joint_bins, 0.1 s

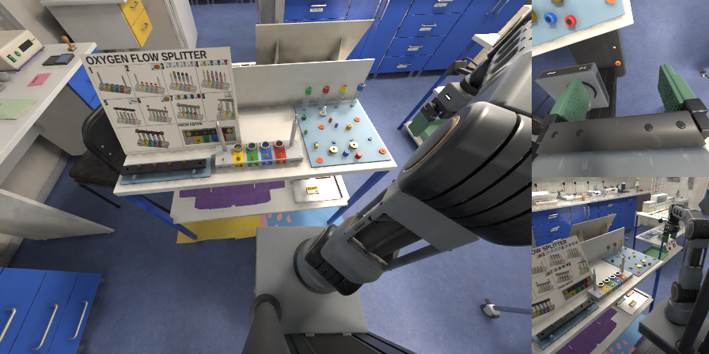R joints 44 2 93 0 85 -44, 337 -266 196, 0 0 -100, 0 -100 0, 94. Torso joints 319. Base. Camera 8 166 512, 52 -1 -86, -1 -100 0

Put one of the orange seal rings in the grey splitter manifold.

128 128 129 128 128 128 255 126 128 128 128
